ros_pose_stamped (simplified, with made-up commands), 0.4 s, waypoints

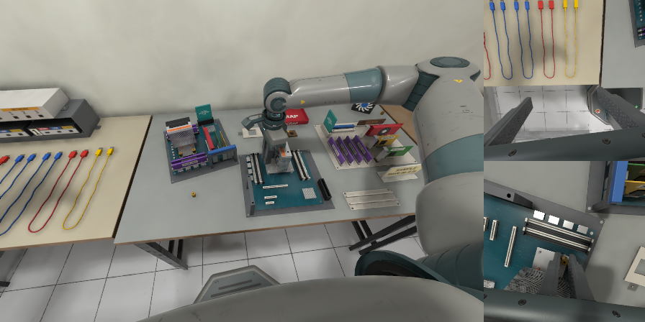R 526 -188 39, 0 0 -100, 100 7 0, 16. L 426 492 306, 0 0 -100, 3 -100 0, 128. Base. Head -12 52. Camera 128 -14 564, 60 -12 -79, -20 -98 0
right_pose: {position: {x: 0.5255, y: -0.1884, z: 0.0391}, orientation: {x: -0.684, y: -0.730, z: -0.002, w: 0.001}}
right_gripper: {position: 0.0160}
left_pose: {position: {x: 0.4257, y: 0.4919, z: 0.3065}, orientation: {x: -1.000, y: -0.013, z: 0.000, w: 0.001}}
left_gripper: {position: 0.1280}
base: {forward: 0.0000, left: 0.0000, turn_left: 0.000}
head: {pan: -0.201, tilt: 0.902}

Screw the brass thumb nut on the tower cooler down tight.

right_pose: {position: {x: 0.5270, y: -0.1900, z: 0.0394}, orientation: {x: -0.532, y: -0.847, z: -0.001, w: 0.001}}
left_pose: {position: {x: 0.4259, y: 0.4920, z: 0.3063}, orientation: {x: -1.000, y: -0.013, z: 0.000, w: 0.001}}
